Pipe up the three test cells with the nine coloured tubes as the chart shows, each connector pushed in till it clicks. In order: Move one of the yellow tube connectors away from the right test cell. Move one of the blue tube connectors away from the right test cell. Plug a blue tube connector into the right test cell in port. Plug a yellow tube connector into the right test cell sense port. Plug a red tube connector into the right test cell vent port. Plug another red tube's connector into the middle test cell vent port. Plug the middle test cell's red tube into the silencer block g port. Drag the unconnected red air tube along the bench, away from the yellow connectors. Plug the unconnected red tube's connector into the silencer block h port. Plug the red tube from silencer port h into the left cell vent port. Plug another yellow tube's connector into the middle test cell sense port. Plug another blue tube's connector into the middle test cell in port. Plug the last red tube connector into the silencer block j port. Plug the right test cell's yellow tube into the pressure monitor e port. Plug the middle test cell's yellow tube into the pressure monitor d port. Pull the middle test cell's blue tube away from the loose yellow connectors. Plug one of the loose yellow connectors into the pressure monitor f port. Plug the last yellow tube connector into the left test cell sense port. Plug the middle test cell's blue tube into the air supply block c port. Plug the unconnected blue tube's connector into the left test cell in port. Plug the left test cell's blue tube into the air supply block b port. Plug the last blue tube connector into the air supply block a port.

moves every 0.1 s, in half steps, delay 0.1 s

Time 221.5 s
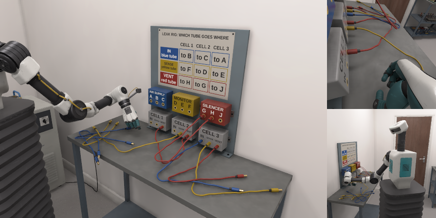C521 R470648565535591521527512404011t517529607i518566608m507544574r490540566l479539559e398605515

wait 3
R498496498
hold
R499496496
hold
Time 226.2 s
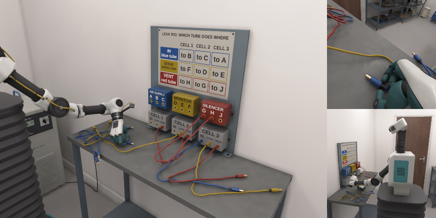C521 R456660537541591500476510403006t517531607i518561608m507544574r490540566l479539559e377601519

Ri500495500
Rt500502500
Ri500495500
Rt500500499i500499500
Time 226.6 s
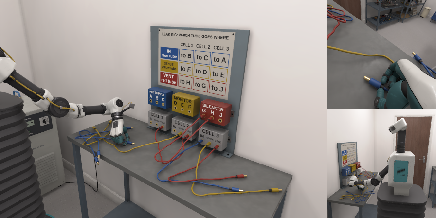C521 R456660537541591500476510403002t517533607i518557607m507544574r490540566l479539559e377601519

Rt501504497i501497498m500500498r500500497l500500498
Rt501508495i501495496m500500497
Rt501506496i501495497m500500497r500500497l501500497
Rt501507496m500500497r500500497
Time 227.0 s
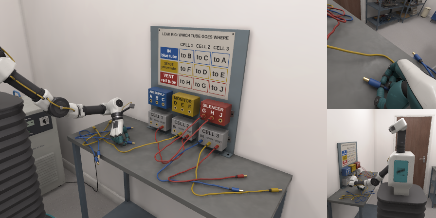C521 R456660537541591500476510403001t518535605i519556606m507544571r490540563l479539557e377601519

Ri501494497m500500497r500500497l501501498
Rt500506498i501494498m500500497r500500497l500500498
Rm500500497r500500497l500500498
Rt500505499i501495499m500500497l500500498
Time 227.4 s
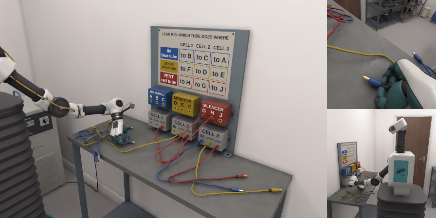C521 R456660537541591500476510403000t518535605i519555607m507544568r490540560l479540554e377601519

Rt500506498i501494498m500500497r500501497l500501498
R505488495502498500500t500508497i501492497m500500497l500501498
R516470486502496498500t501509496i502491496l500501498
R522456473501492496500t501508496i502492496m500501498r500501498
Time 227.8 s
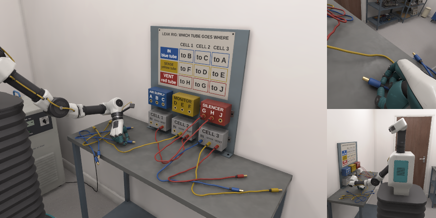C521 R457658536541591501478511403000t517535606i519555608m507544564r490541558l479541552e377601518

R518456457503488495500t501505498i501495498l500501499
R515462445503484494500i499496498r499501499
R514466442503484494500r499502500
R510472444503484494500
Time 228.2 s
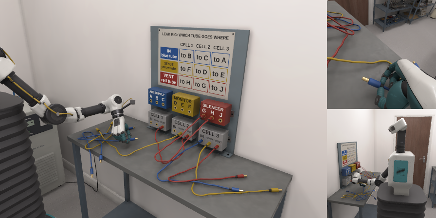C521 R461651527544590507488514402000t518535606i519555608m507545563r490542556l478542551e377606504

R509478448503486494500m500500501r500501500
R507484461501488496500
R503490481
hold
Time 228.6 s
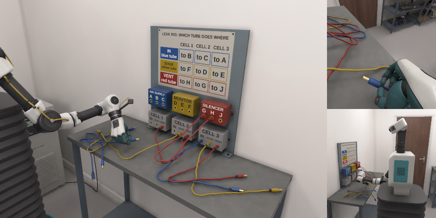C521 R463648519546588512496516401000t518535606i519555608m507545564r490543556l478542551e377608492

hold
hold
hold
B500499501
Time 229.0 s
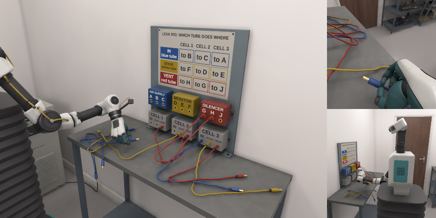C521 R463648519546588512496515401000t518535606i519555608m507545564r490543556l478542551e377608492

B498493507
B496483517
B495474527
B494468533
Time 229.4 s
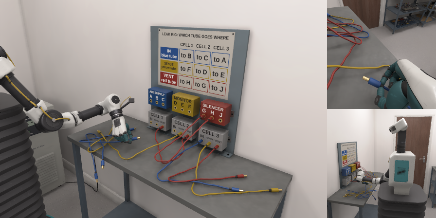C521 R466648523545588514501515401000t518535606i519555608m507545564r490543556l478542551e383608492

B494464536
B494465535
B494469532
B495477525
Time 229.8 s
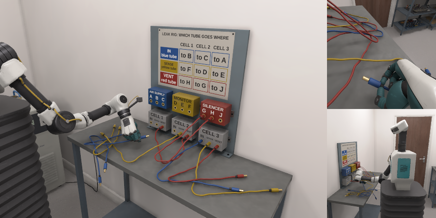C521 R477648529543588519511516402000t518535606i519555608m507545564r490543556l478542551e395608491

B497486515
hold
hold
hold
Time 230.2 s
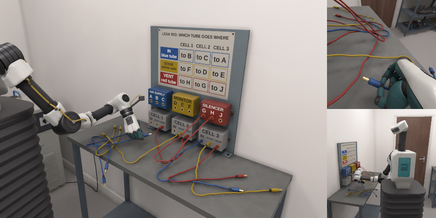C521 R477648532543588520513515402000t518535606i519555608m507545564r490543556l478542551e397608491

hold
hold
R501498496502500500500
hold
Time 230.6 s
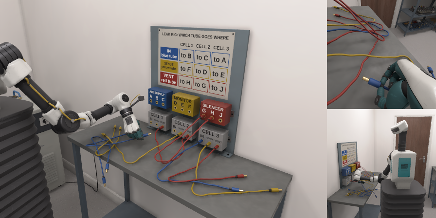C521 R478648532543588520513516402000t518535606i519555608m507545564r490543556l478542551e398608490

hold
hold
hold
hold
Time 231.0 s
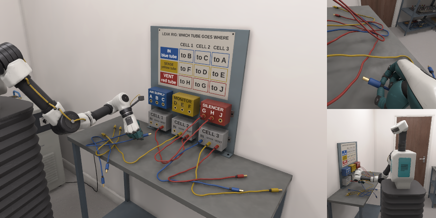C521 R477648532543588520513516402000t518535606i519555608m507545564r490543556l478542551e398608490

hold
hold
hold
hold
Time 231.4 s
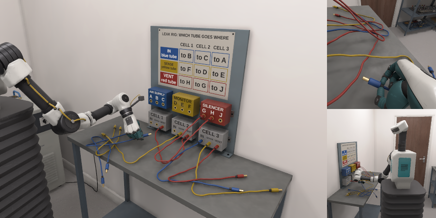C521 R478648532543588520513516402000t518535606i519555608m507545564r490543556l478542551e398608490

R512496498499490496500
R528498498499478492500
R542498494498470488500
R546498496498466486500
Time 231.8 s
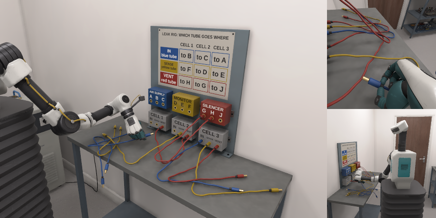C521 R483648532544586525526514405000t518535606i519555608m507545564r490543556l478542551e399608487

R546496496498464486500
R546494496498464486500i501495498
R546490498500464486500t500505498
R546488498500462486500
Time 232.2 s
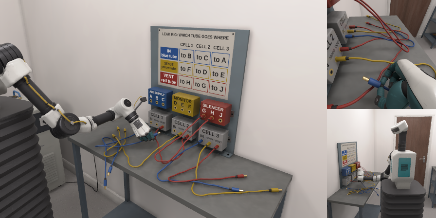C521 R493648532544582535551510414000t518535607i519555608m507545564r490543556l478542551e402607479

R546488498498462486500
R546490498498464486500t501507497i501494497m500500499
R542496498498466486500t501508496i501493496
R538504501498470488500t501509496i501492496
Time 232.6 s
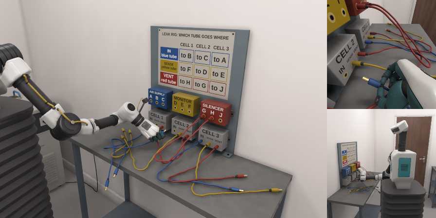C521 R503647532541579546572503430000t518535607i519555608m507545563r490543556l478542551e405604472

R530522510499480492500t501510495i501492495
R521534517501490496500t501509496
R508526515t500508496i501493496
R503508506t500505498i501496498
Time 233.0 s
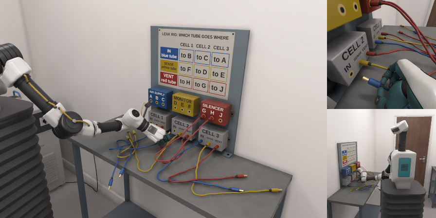C521 R508652534540577549578500437000t518535607i519554608m507545563r490543556l478542551e406604477

R498498502
hold
Rm500500501
hold
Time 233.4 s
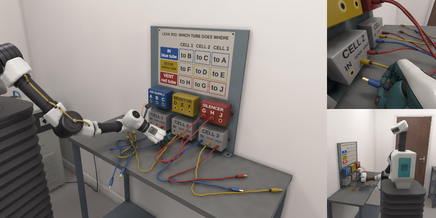C521 R508652534540577549578500437000t517535607i519555608m507545563r490543556l478542551e406604477

hold
R507498509504500497500
R516500516507502495500
R521500519509502493500
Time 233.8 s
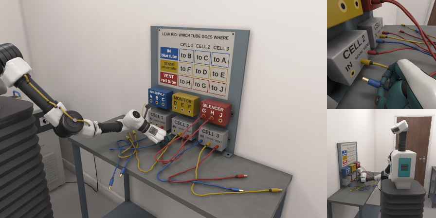C521 R509653536541575551578500437000t517535607i519555608m507545564r490543556l478542551e406604480

R519500518507502495500
R514500514505502495500t501506497i501494497
R510498513505500495500t501507496i501493496m500500499
R508498511504500497500t501508496i502492496
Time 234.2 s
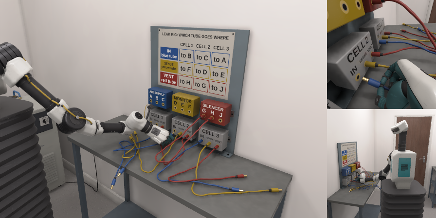C521 R513653538545572554576500435000t518535607i519555608m507545564r490543556l478542551e407603485

R508496511t501509495i502492495
R506494513t501510495i502491495
R506492513498498500500t501511495
R504486514493496505500i501490495
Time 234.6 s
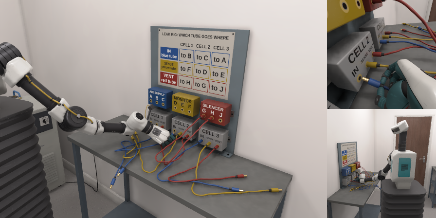C521 R514653540545571554576501435000t518536606i519555608m507545563r490543556l478542551e407602488

R501482508486498512500
R501476506476498519500
R501474506471496522500
R501476506476496517500
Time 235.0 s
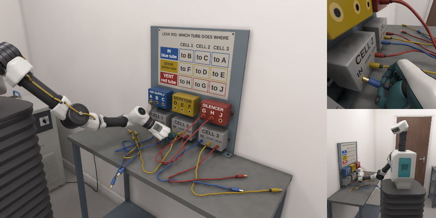C521 R513651540537582543576500435000t517536607i519554608m507545563r490543556l478542551e410599492

R501480504486498512500
R501482504491498507500
R503482504493498505500
R501486504
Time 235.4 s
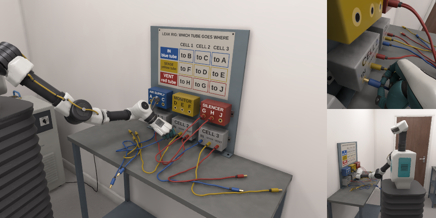C521 R514649540531588537577500436000t517536607i519555608m507545563r490543556l478542551e411597495

R501488504
hold
hold
R501488510
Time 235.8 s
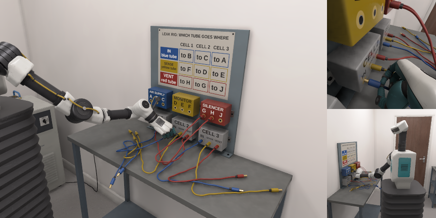C521 R514649540530588536577500436000t516536607i519555608m507545563r490543556l478542551e411596496

R504486516
R507486519
R504488518
R505486520
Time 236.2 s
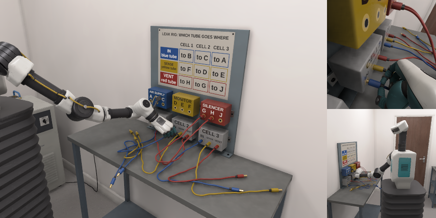C521 R515648541530589535576500435000t516536607i519555609m507545563r490543556l478542551e412595499

R505488520
R505488522
R503492522
R502492518
